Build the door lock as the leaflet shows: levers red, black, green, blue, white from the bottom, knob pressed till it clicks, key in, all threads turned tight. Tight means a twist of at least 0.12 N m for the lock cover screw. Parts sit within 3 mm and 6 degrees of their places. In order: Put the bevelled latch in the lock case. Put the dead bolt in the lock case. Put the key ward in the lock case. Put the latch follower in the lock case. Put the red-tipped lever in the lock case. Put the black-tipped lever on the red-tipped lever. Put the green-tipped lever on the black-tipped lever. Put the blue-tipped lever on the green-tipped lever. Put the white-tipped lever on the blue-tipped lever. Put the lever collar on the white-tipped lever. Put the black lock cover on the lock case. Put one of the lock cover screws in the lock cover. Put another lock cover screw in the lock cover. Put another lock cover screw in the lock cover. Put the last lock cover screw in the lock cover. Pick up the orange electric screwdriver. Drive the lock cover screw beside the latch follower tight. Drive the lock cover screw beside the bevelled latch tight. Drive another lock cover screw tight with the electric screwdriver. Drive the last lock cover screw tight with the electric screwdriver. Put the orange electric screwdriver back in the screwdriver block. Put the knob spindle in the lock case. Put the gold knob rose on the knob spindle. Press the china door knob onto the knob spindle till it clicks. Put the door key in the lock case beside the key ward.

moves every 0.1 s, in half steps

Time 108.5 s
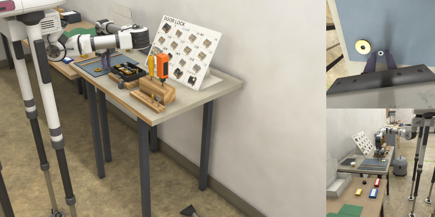C531 R424697695500600500554500584026e475629621

hold
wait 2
R500500500500500500474
hold
hold
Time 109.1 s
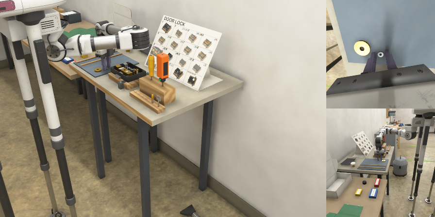C531 R424698695500600500554500584026e475629621

hold
hold
hold
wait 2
R501484498
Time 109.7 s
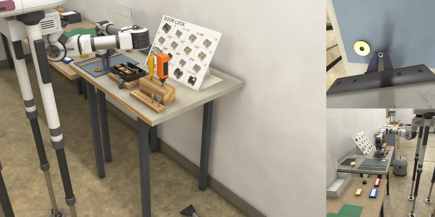C531 R424698695500600500554500584014e475629621

R504464495500502500500
R519440482500508500500
R537428463500516500500
R560434440500526500500
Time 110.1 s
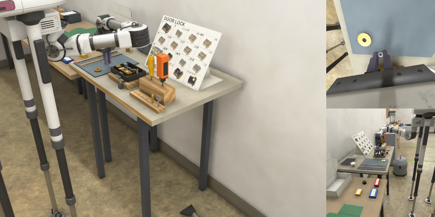C531 R428687691500600501559500581014e475623614

R574452421498532499500
R583466413498536499500
R585470411500538500500e471496371
R585474411499536502500
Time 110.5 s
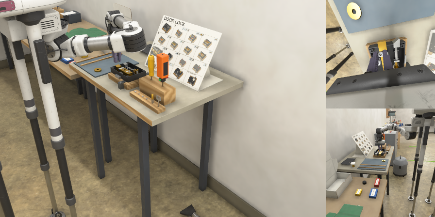C531 R445679674500600501577499564014e471620587

R582482414499534502500
R565506434498528499500
R542528456498520499500
R520534480
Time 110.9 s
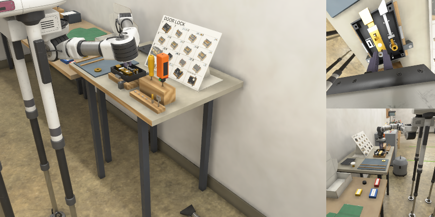C531 R458679660500600500588500547014e465621569

R508526493
R502514501
R499506502
hold
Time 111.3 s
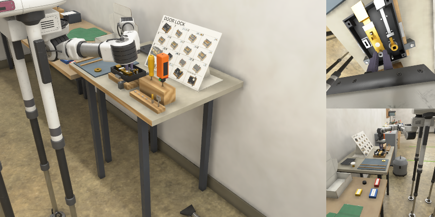C531 R459683659500600500589500546014e464623569

hold
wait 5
R500504500
R500510500
R497516500
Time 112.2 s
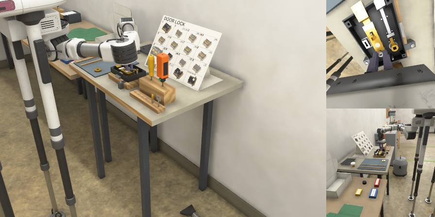C531 R459684659500600500589500546014e464623569

R497520500
R500516500
R500510500
hold
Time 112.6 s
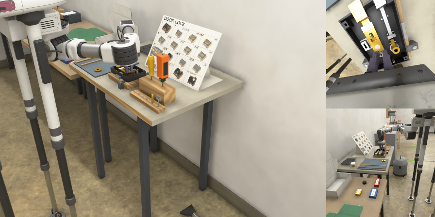C531 R459687659500600500589500546014e465625569

hold
hold
R500500500500500500510
R500500500500500500507
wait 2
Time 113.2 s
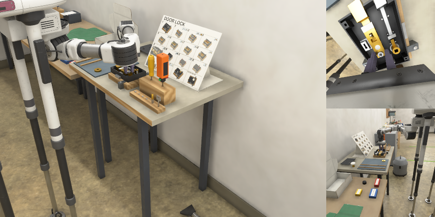C531 R459687659500600500589500546024e465625569

hold
hold
hold
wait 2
R500484500
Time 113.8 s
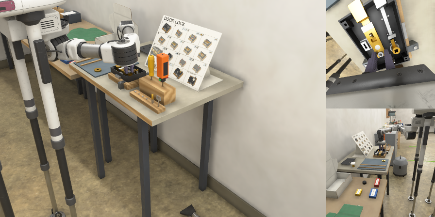C531 R459687659500600500589500546021e465625569

R500466500
R501442498
R501430498
R500444500
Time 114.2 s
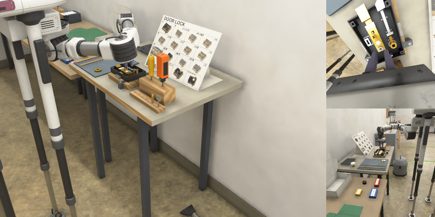C531 R459676659500600500589500546021e464620568

R500468500
R502488501
hold
R500500500
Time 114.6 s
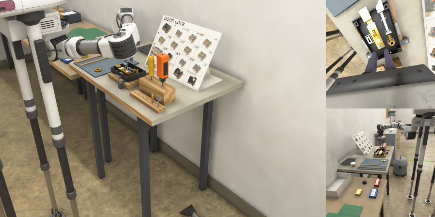C531 R459672659500600500589500546021e463618569

hold
B501501500
B505506500
B514515500
B523524500
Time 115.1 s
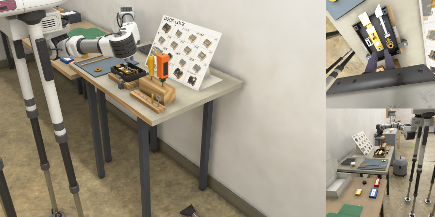C531 R459672663500600500589500546021e464618572

B529531500
B530533500
B528530500
B521522500
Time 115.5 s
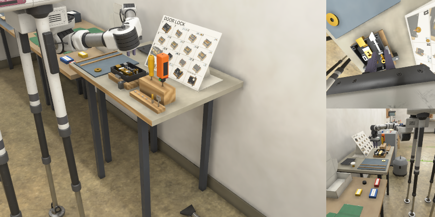C531 R461672682500600500589500546021e465618590

B512512500
R500498497
hold
hold
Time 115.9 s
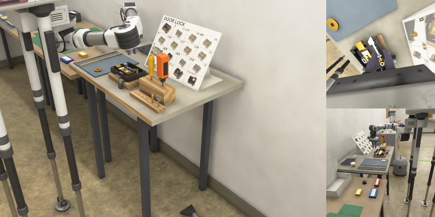C531 R461672684500600500589500546021e466617594

hold
hold
hold
R500500503500500500540
R500502516498500499540
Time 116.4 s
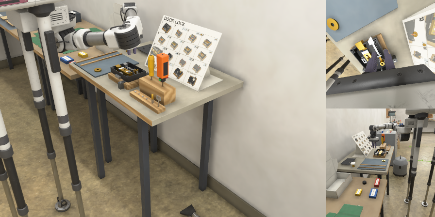C531 R461672684500600500589500546021e466618594

R500504536497498498540
R501506567494496498540
R502508598491494498540
R502510618490494497540
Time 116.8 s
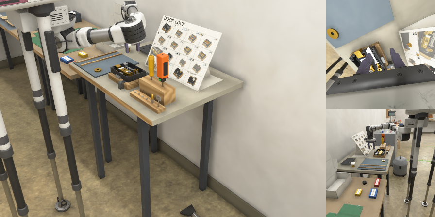C531 R461673697501600496588501548059e472615610

R503510626489492494529
R507510630489492494500
R515510631489492494500
R524510628489494494500
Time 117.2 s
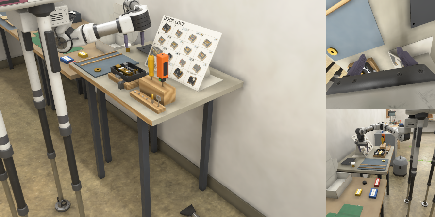C531 R463675724505599487585503553088e476614642

R533510627491494493500
R544510626491492493500
R552510622492492494500
R554512616492492494500
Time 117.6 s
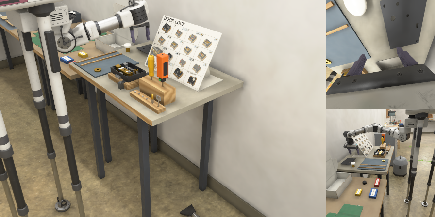C531 R471677750509597480583504556088e469616671

R555514611492494494500
R548528598492494494500
R541546580494494495500
R527550549
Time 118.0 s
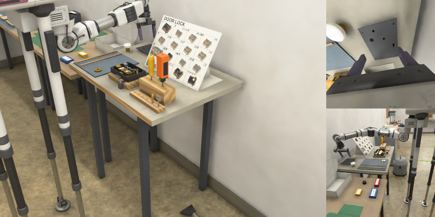C531 R480683770513596474580506559088e454624697

R514542521500498497500
R508524503
hold
R501502498
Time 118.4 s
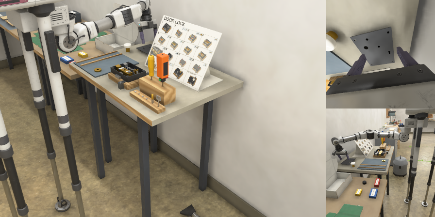C531 R482689772514595473580505560088e451628701

hold
hold
hold
R502516501500498500500
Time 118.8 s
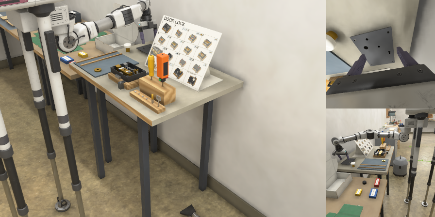C531 R482689772514595474580505560088e451628700

R500530503
R500532503502498501500
R502522501502498501500
R503516500
